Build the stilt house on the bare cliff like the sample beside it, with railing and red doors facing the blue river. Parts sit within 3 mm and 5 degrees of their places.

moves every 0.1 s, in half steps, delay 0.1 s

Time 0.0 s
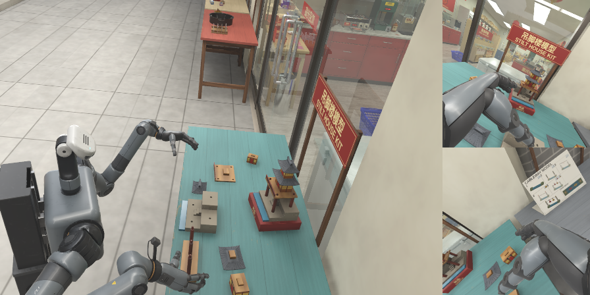C533 R503744443542546578578525443096t517487622i529606624m506607625r482607621e393743372 L484742610558541430420513441096t517513622i529394624m506393625r482393621e388792588

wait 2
Rr501490501
Rr504458495
Rr505437468
Rr503450449
Rr501478455
hold
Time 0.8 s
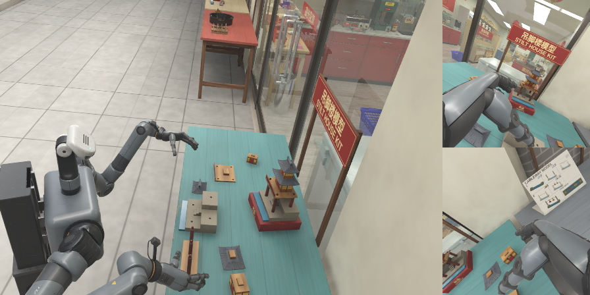C533 R503744443542546578578525443096t517487622i529606624m506607625r487543590e393743372 L484742610558541430420513441096t517513622i529394624m506393625r482393621e388792588

Rr500500492
hold
R500496500 L500496500
R500484500e500486500 L500484500e500486500
R500470500e500468500 L500470500e498470499
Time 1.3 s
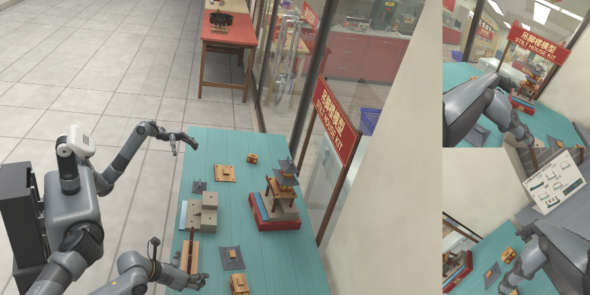C533 R503743443542546578578525443096t517487622i529606624m506607625r487540567e393742372 L484741610558541430420513441096t517513622i529394624m506393625r482393621e388791588

R500460500e500460500 L500460500e500460500
R498450499e503458499 L498452499e503456503
R500450500e503458499 L500450500e503456503
R500458500e500460500 L500456500e500458500
R500460500e500460500 L500458500e500458500
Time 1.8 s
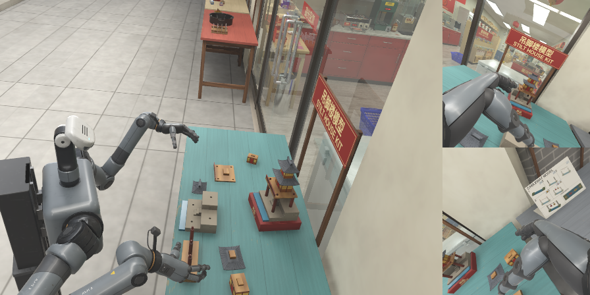C533 R503731443542546578578525443096t517487622i529606624m506607625r487540567e393730372 L484729610558541430420514441096t517513622i529394624m506393625r482393621e389779589

R500460500e500458500 L500460500e500460500
R500460500e500460500 L500462500e498460499
R500460500e500460500 L500460500e500460500
R500462500e500460500 L500460500e500460500
R500460500e500460500 L500460500e500460500
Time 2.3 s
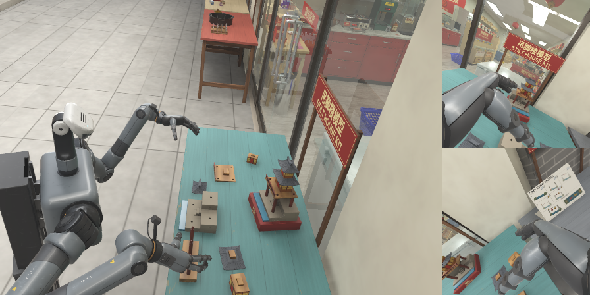C533 R503720443542546578578525443096t517487622i529606624m506607625r487540567e393719372 L484718610558541430420513441096t517513622i529394624m506393625r482393621e388768589

R500464500e497462501 L500466500e499462497
R500474500e495464502 L500476500e497468492
Re495480502 L500490500
hold
hold
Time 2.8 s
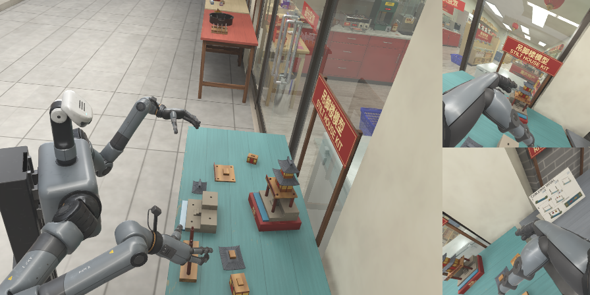C533 R503713443542546578578525443096t517487622i529606624m506607625r487540567e392712372 L484711610558541430420513441096t517513622i529394624m506393625r482393621e388761587

hold
hold
hold
B500500504
B500500512
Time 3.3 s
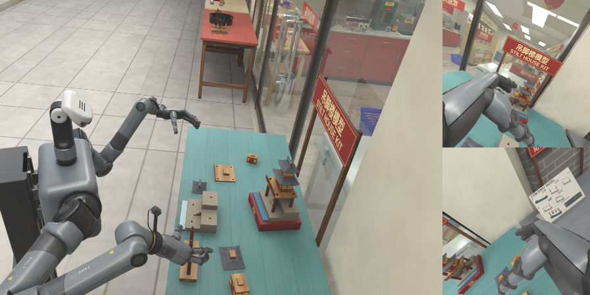C533 R503713443542546578578525443096t517487622i529606624m506607625r487540567e393712372 L484711610558541430420513441096t517513622i529394624m506393625r482393621e388761588

B500500522
B500500531
L497500503 B500500538
R499498502 B500500545
B500500551
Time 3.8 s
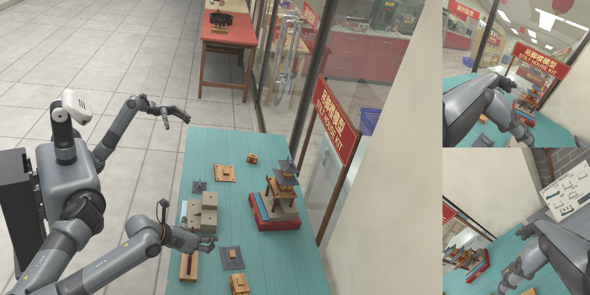C533 R507713456534546582584525451096t517487622i529606624m506607625r487540567e402712373 L470711620565541436427513433096t517513622i529394624m506393625r482393621e379761588

R499500502 B500500558
L499500502 B500500563
B500500568
L497500501 B500500573
B500500577
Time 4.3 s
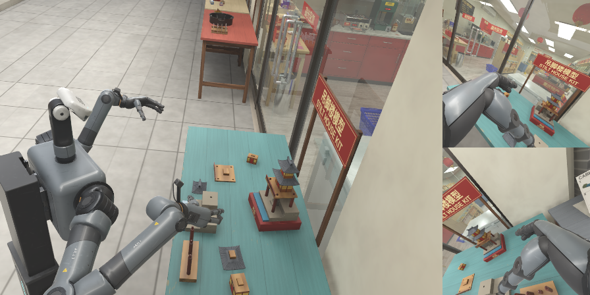C533 R511713486514546588593525472096t517487622i529606623m506607625r487540567e427712381 L436711637579541453444513418096t517513622i529394624m506393625r482393621e356761584

R499500502 B500500579
B500500581
B500500582
B500500583
B500500582
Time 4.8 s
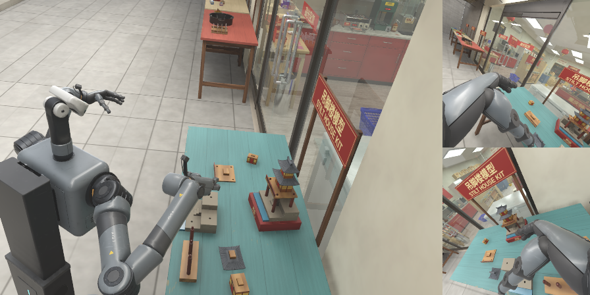C533 R504713525487546588597525502096t517487622i529606623m506607625r487540567e457712399 L388711646589541479472513405096t517513622i529394624m506393625r482393621e328761572

B500500580
B500500576
B500500573
B500500569
R501498498 B500500563
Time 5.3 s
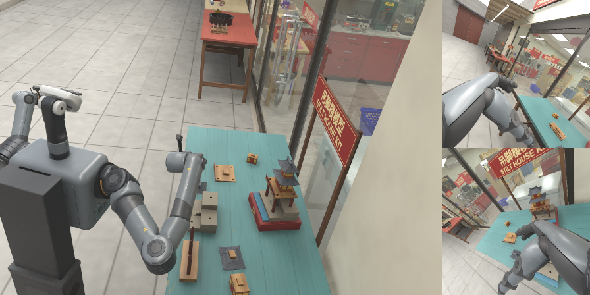C533 R488713559462546580592525530096t517487622i529606624m506607625r487540567e479712425 L341711640591541506501513401096t517513622i529394623m506393625r482393621e305761552

B500500557
B500500551
R503500499 L503498499 B500500543
B500500535
L502500501 B500500527
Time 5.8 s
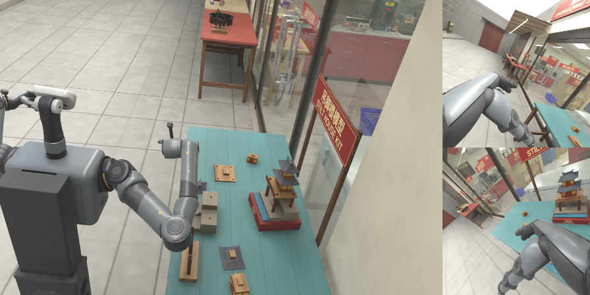C533 R471713578447546571584525547096t517487622i529606623m506607625r487540567e490712447 L311711629588541524520513403096t517513622i529394624m506393625r482393621e292761534

L502500501 B500500520
B500500512
R501500498 L504500502 B501500504
B505500500
B513500499
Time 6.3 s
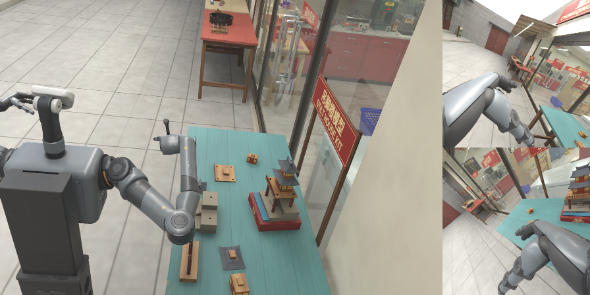C533 R466713583443546568582525552096t517487622i529606623m506607625r487540567e492712454 L304711625587541529525514404096t517513622i529394624m506393625r482393621e289761528

L498500504 B522500500
B530500500
B537500500
B544500500
B550500500
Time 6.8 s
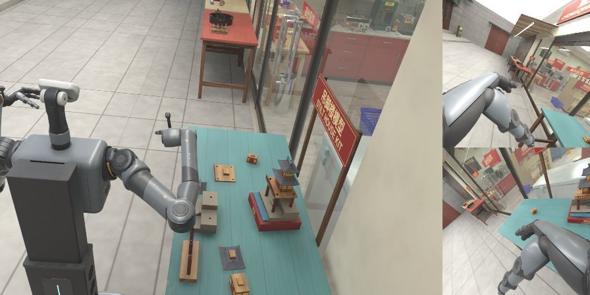C533 R466713598443546568582525552096t517487622i529606623m506607625r487540567e491712467 L303711641587541529525514404096t517513622i529394624m506393625r482393621e289761542

B555500500
B560500501
B564500501
B566500501
B568500500
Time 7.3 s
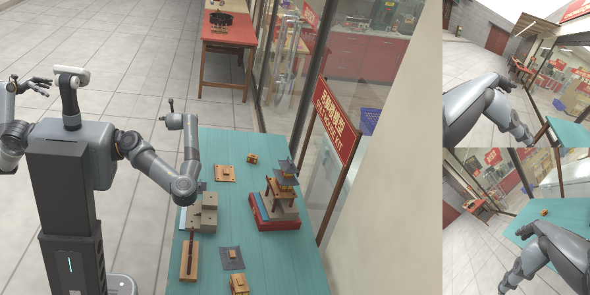C533 R465713631443546568582525552096t517487622i529606623m506607625r487540567e491712498 L302711674587541529526513404096t517513622i529394624m506393625r482393621e288761573

B570500500
B569500501
B568500501
B566500501
B563500500
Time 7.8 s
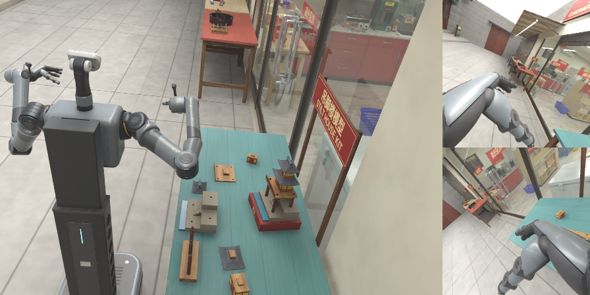C533 R464713673443546568582525552096t517487622i529606623m506607625r487540567e490712544 L301711715587541529526513404096t517513622i529394624m506393625r482393621e287761618

B559500500
B554500500
B549500500
B542500500
B535500501
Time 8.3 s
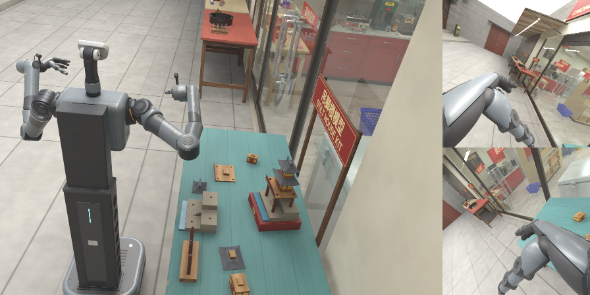C533 R463713700443546568582525552096t517487622i529606623m506607625r487540567e489712568 L300711742587541529526513404096t517513622i529394624m506393625r482393621e286761642

B528500501
B519500500
B511500500
B504500499
B500500496
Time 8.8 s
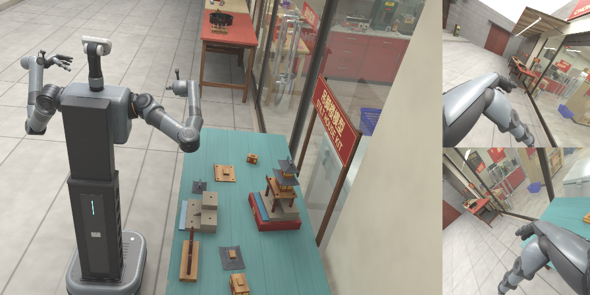C533 R462713712442546568581525552096t517487622i529606623m506607625r487540567e489712582 L300711754587541529526513404096t517513622i529394623m506393625r482393621e286761656

B499500489
B500500482
B500500475
R504502502e498490495 L503502503 B500500469
B500500463
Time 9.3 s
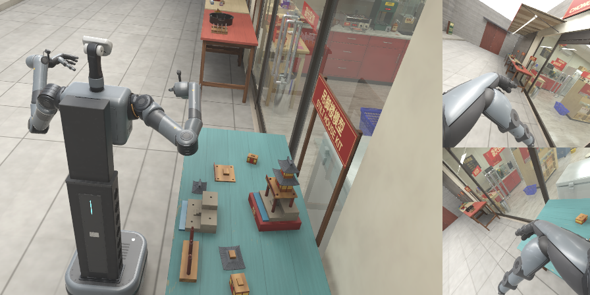C533 R468713706447546571584525547096t517487622i529606624m506607625r487540567e487712577 L308711757588541524520513403096t517513622i529394624m506393625r482393621e288761660

L503498499 B500500458
B500500453
B500500448
Re498490495 B500500442
R501500498 B500500438
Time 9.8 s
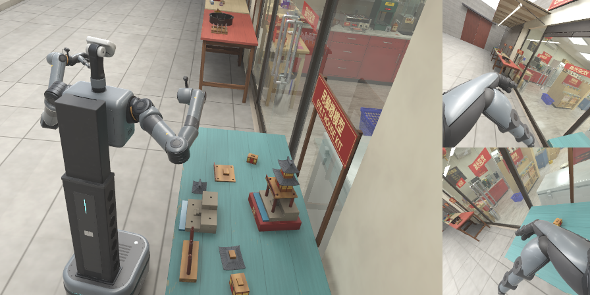C533 R485713686462546580592525529096t517487622i529606623m506607625r487540567e476710554 L339711769591541506500513401096t517513622i529394623m506393625r482393621e300761679

B500500434
L501500498 B500500429
B500500425
B500500423
B500500420
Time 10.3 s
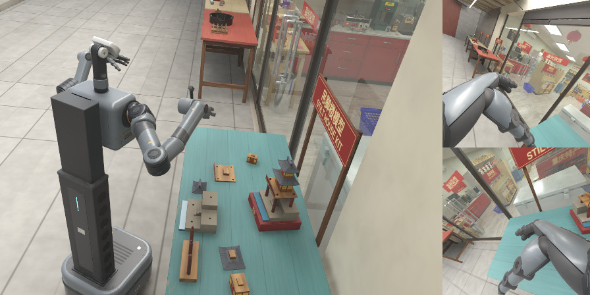C533 R499713658482546587597525506096t517487622i529606623m506607625r487540567e461710535 L377711774590541484476513404096t517513622i529394624m506393625r482393621e315761694

B500500418
L500498500 B500500417
B500500416
B500500415
B500500416
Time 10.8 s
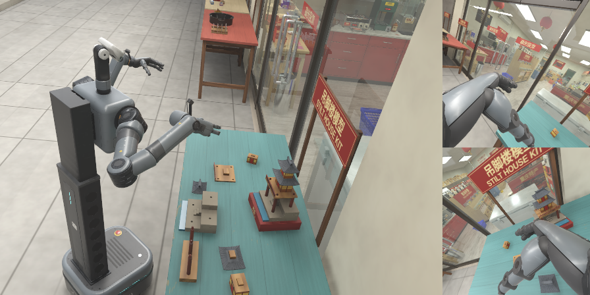C533 R507713614513546588593525473096t517487622i529606623m506607625r487540567e426710510 L433711765579541454445513418096t517513622i529394624m506393625r482393621e350761712

B500500417
B500500417
B500500419
B500500421
B500500424
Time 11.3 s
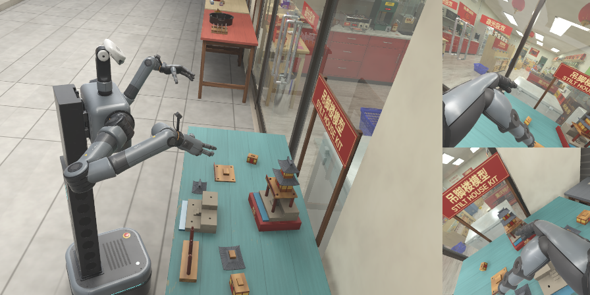C533 R501713575540546580580525446096t517487622i529606624m506607625r487540567e392710500 L476711741561541432422513439096t517513622i529394624m506393625r482393621e381761716

B500500426
B500500430
B500500434
B500500439
B500500444
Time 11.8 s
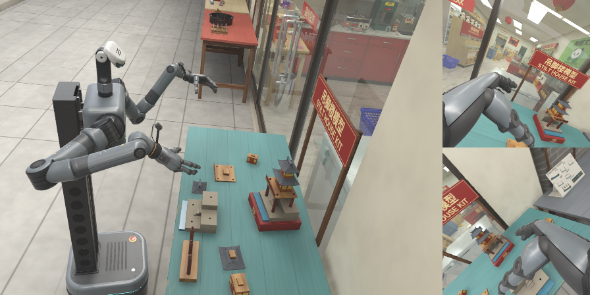C533 R488713546558546568565525428096t517487622i529606623m506607625r487540567e367710500 L504711714543541419410513459096t517513622i529394623m506393625r482393621e403761713

L497500501 B500500450
B500500454
B500500460
B500500466
R502500501 B500500472
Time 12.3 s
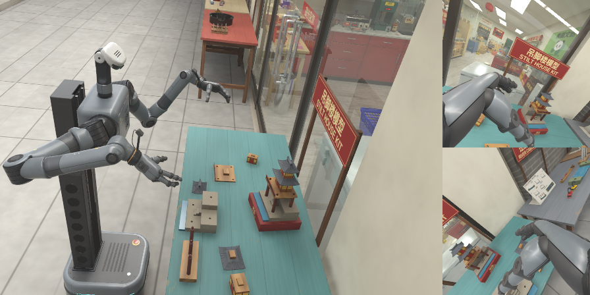C533 R473713527569546556550525417096t517487622i529606623m506607625r487540567e343710505 L520711688527541413404513477096t517513622i529394624m506393625r482393621e424761705

Re503510497 L499500502 B500500478
B500500485
R501498503e506512496 L498500504 B500500492
hold
hold
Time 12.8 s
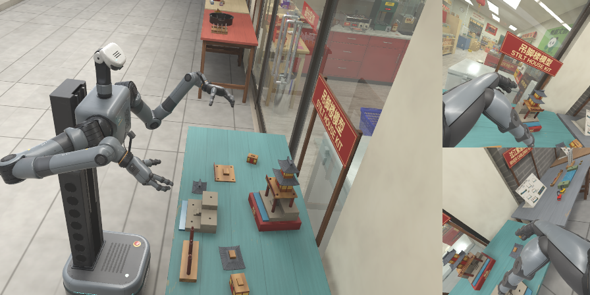C533 R469713522572546552546525415096t517487622i529606623m506607625r487540567e339712507 L524711681522541411403513482096t517513622i529394623m506393625r482393621e428761703

hold
hold
R506512492498500499500t500501500i500499500m500499500e505518498
R514530482496502498500t500506502i499494501m500493500e514538497
R526550468495502496500t500512502i499489501m500488500e524562499
R537568457493504495500t500514501i499486501m500488500e528576501
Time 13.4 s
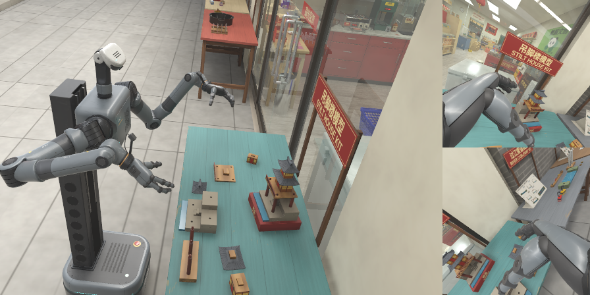C533 R471717520573546551545523414095t517491623i529601624m506602625r487540567e342720506 L524711682522541411403514482096t517513622i529394623m506393625r482393621e428761703

R543578453492504494500t500511500i499488500m500488500e526558500
R544580451492504494500t500509499i499489500m500488500
R542582450491504496500t500511500i499489500m500488500
R540582450491504496500t500513500i499489500m500488500
R541582448492506494500t500512500i499489500m500488500
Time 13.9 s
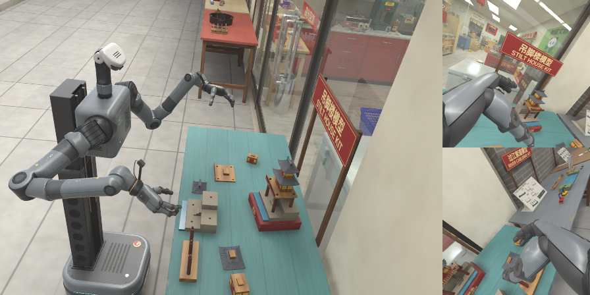C533 R482737508576546546544515412060t517508624i527583625m506584625r487540567e347729505 L524711682522541411403513482096t517513622i529394623m506393625r482393621e428761703

R544584447490506494500t500510500i499490500m500488500 L501500498
R544584447489506495500t500509500i499494500m500495500
R543580448491506496500t500502500i500496500m500496500
R540576451491504496500t500503500
R535568456491504496500t500502499i500497499m500497499
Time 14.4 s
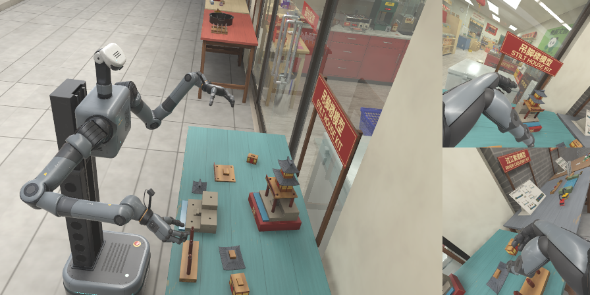C533 R494760493580546538541505409031t517523624i526570625m506571625r487540567e357737503 L524711681522541411403513482096t517513622i529394624m506393625r482393621e428761703

R526550468t500509498i500495498m500495498r500501498 L499500502
R517532481497502497500t500501500i500501500m500501500r500501500
R506514490m500502501r500500501
Ri500503501
hold
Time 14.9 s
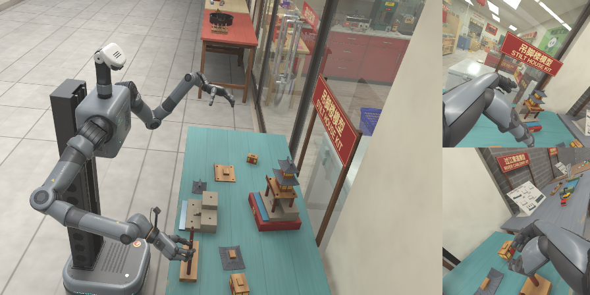C533 R501772486582545535540499408026t517526623i525568624m506569624r487541566e364742502 L524711681522541411403513482096t517513622i529394623m506393625r482393621e428761703

hold
R501512498499502502500 L501500498
R501526498
R501536498 L500500500
R500542500
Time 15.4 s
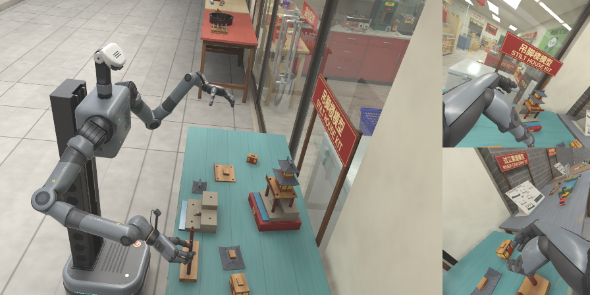C533 R501777485582546534539499408028t517525623i526569625m506569625r487540567e365744503 L524711681522541411403513482096t517513622i529394624m506393625r482393621e428761703

R500546500
R500544500t500503500i500497500m500497500
R500538500t500505500i500495500m500495500
R500530500t500505500i500495500m500495500
R500516500t500504500i500495500m500495500
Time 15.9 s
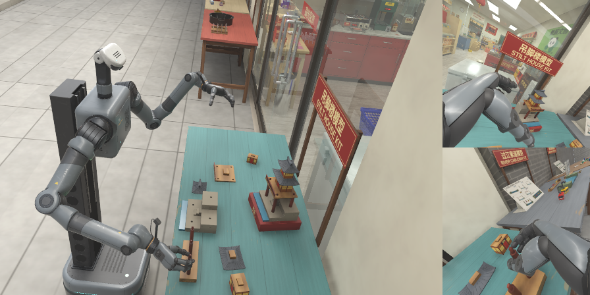C533 R501788485582546534539499408019t517529624i525565625m506565625r487540567e367747504 L524711681522541411403513482096t517513622i529394623m506393625r482393621e428761703

Rt500504500i500495500m500495500
Rt500504500i500495500m500495500
Rt500504500i499495500m500495500
Rt500501500i500499500m500499500
Rt500505498i500498499m500498498r500500499
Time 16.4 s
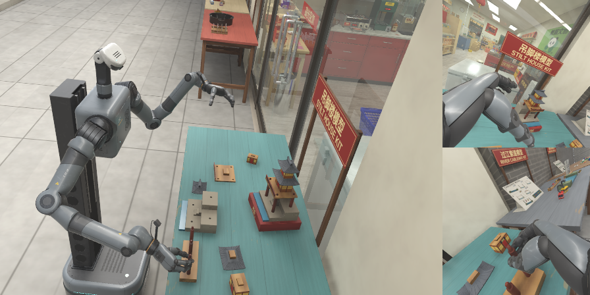C533 R501788485582546534539499408012t517531624i525560625m506560625r487540567e367747504 L524711681522541411403513482096t517513622i529394624m506393625r482393621e428761703

Rt501510497i500497498m500496497r500500497
Rt501511496i500495498m500495497
Rt501510497m500495498r500500497
Rr500500497
Rr500500497
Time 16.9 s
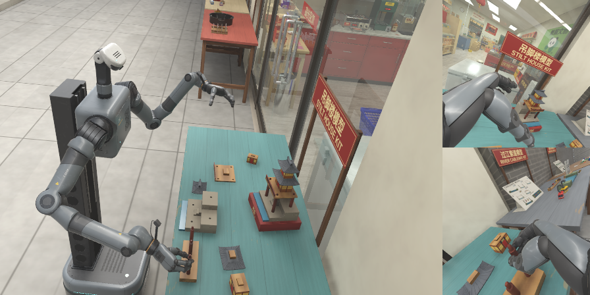C533 R501788485582546534539499408011t517533623i525560624m506560624r487540563e367747505 L524711681522541411403513482096t517513622i529394624m506393625r482393621e428761703

Rr500500497
R500498500t501512497i500494498m500494498r500500497
R500486500t502516495i499492498m500492497
R499470502t502517494i499491497m500491496r500501498
R500446504r500501498
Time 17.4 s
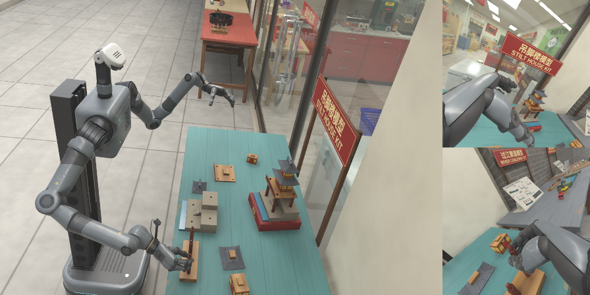C533 R501785485582546534539499408010t517533623i525559625m506560624r487541559e366747504 L524711681522541411403513482096t517513622i529394623m506393625r482393621e428761703

R502426512501498498500
R510420534500490500500
R519424560500484500500r500501499
R525442582500480500500
R526460595500478500500
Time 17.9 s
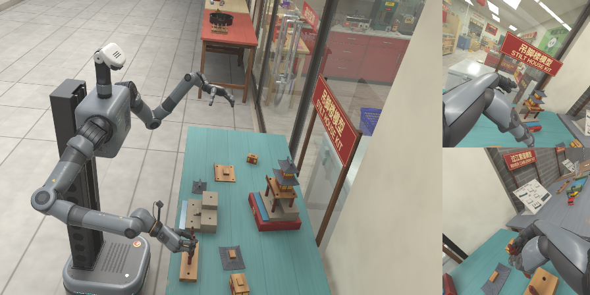C533 R504767495579545541546499411009t517533623i525559624m506560624r487542557e366742501 L524711681522541411403514482096t517513622i529394623m506393625r482393621e428761703

R523474602500476500500
R517486605500474500500
R513494605500474500500
R508500605500474500500
R506506606500474500500
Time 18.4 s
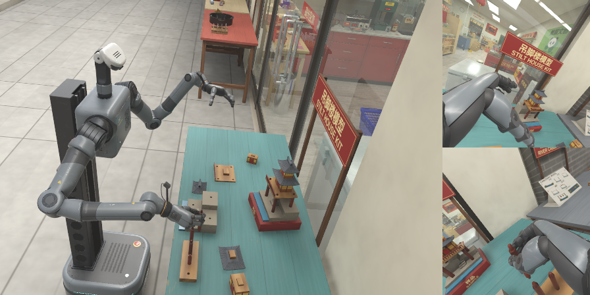C533 R509762524568546558565499424009t517533623i525559624m506560624r487542557e372741498 L524711681522541411403513482096t517513622i529394624m506393625r482393621e428761703

R501510607500474500500
R495516606500474500500
R491518605500474500500
R487520605501474498500
R485526604500474500500
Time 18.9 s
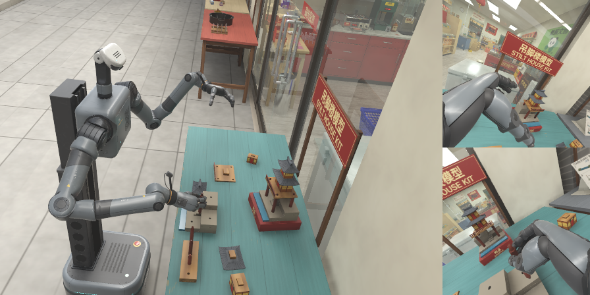C533 R508766554552546572582499442009t517533623i525559624m506560624r487542557e381744497 L524711681522541411403513482096t517513622i529394623m506393625r482393621e428761703

R480530600500474500500
R477534597500474500500
R476540590502476501500
R477544577502478501500
R483540547500486500500
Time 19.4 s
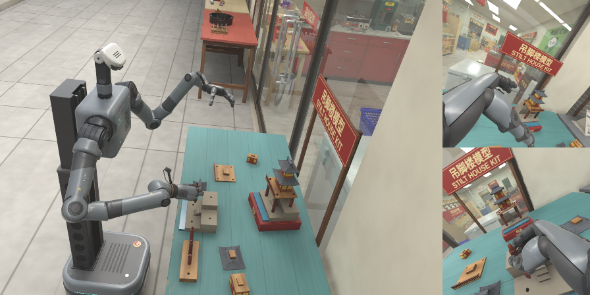C533 R501778583532546583594499465009t517533623i525559624m506560624r487542557e392749500 L524711682522541411403513482096t517513622i529394623m506393625r482393621e428761703

R492534518
R496518505500498500500
hold
R501500498
hold
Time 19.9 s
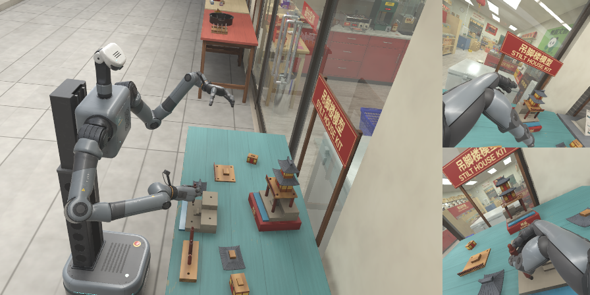C533 R500782586530546584594499467009t517533623i525559624m506560624r487542557e393749500 L524711681522541411403513482096t517513622i529394624m506393625r482393621e428761703

hold
R500502500498500499500
R500504500496500498500
R500506500496500498500
R500506500497500497500
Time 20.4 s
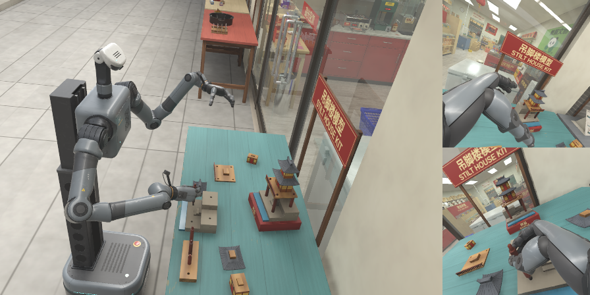C533 R500783586530547583594498467009t517533623i525559624m506560624r487542557e393750500 L524711681522541411403513482096t517513622i529394623m506393625r482393621e428761703

R500506500
R500504500
R500504500
R500504500
R500504500
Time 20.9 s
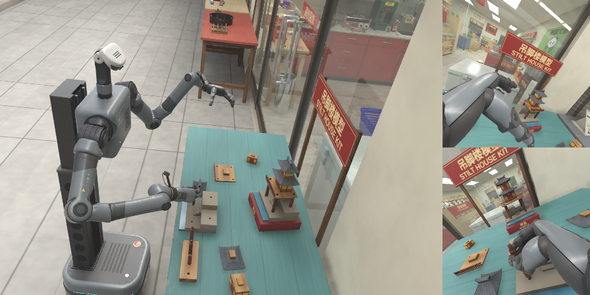C533 R500785586530547583594496467009t517533623i525559624m506560624r487542557e393751501 L524711681522541411403513482096t517513622i529394624m506393625r482393621e428761703

R500506500
R500508500
R500508500
R500510500
R500510500
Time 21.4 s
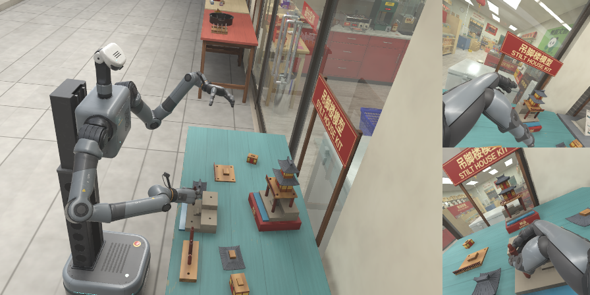C533 R500786586530547583594496467009t517533623i525559624m506560624r487542557e393751501 L524711681522541411403513482096t517513622i529394623m506393625r482393621e428761703

R500508500
R500508500
hold
hold
Rt501512497i499493498m500494498r500501500
Rt500504499i500498499m500498499r500501500
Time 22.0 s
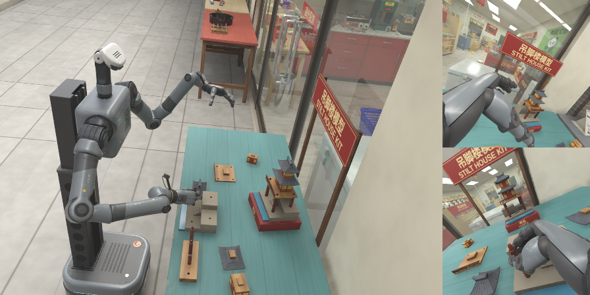C533 R500788586530547583594496467010t517533623i525559625m506560624r486542556e393751502 L524711682522541411403514482096t517513622i529394623m506393625r482393621e428761703

Rt500499500i500501500m500501500r500499500
Ri500501500r500499500
Rt500499500i500502500m500502500
Rt500498500i500502500m500502500
Rt500495500i501506500m500506500r500500502
Rm500505500r500499505
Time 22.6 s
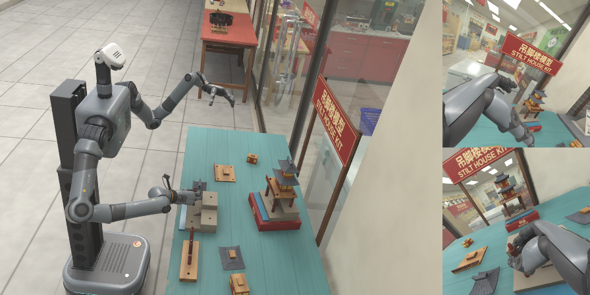C533 R500788586530548583594496467018t517529623i525563625m506564624r487542557e393751502 L524711681522541411403513482096t517513622i529394624m506393625r482393621e428762703

Rr500498506
Rr500499506
R500498500t500497500i500503500m500503500r500500505
R500484500
R498466499r500500502
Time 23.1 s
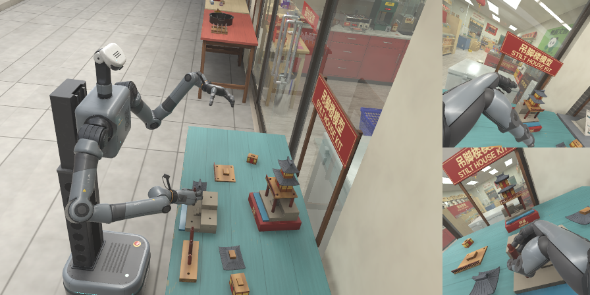C533 R500788586530547583594496467027t517525623i525568625m506569624r487540565e393751502 L524711681522541411403513482096t517513622i529394623m506393625r482393621e428761703

R498438499
R500420494500502500500i500499500m500499500
R509428463499508502500
R516450429499516502500
R518472410499518502500t500501500
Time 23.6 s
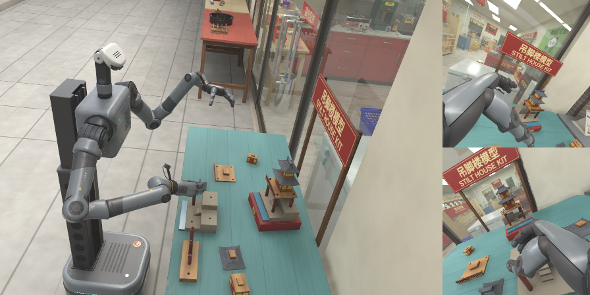C533 R501771580534548581593497463028t517524623i526569625m506569624r487540566e391748499 L524711682522541411403513482096t517513622i529394623m506393625r482393621e428761703

R516488403497520501500
R515496400497522501500
R511502401499522502500
R507506404499520502500
R506510401497520501500
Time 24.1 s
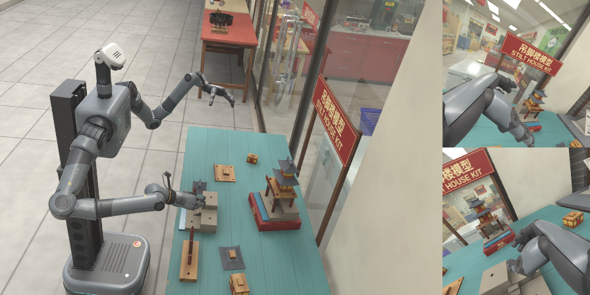C533 R505769553548550572584498446027t517525623i525569625m506569624r487540566e383739494 L524711682522541411403513482096t517513622i529394623m506393625r482393621e428762703

R502512401497520501500
R498514400499522502500
R496514401499522502500
R493516402500520500500
R488518402499520502500
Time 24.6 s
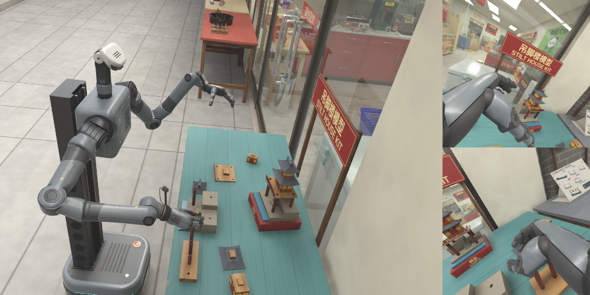C533 R505772525560551561572498431027t517525623i525569625m506569624r487540566e375732492 L524711681522541411403513482096t517513622i529394623m506393625r482393621e428762703

R488520404499520502500
R486522412499518502500
R485524422499516502500
R489522443499512502500
R492518466500508500500
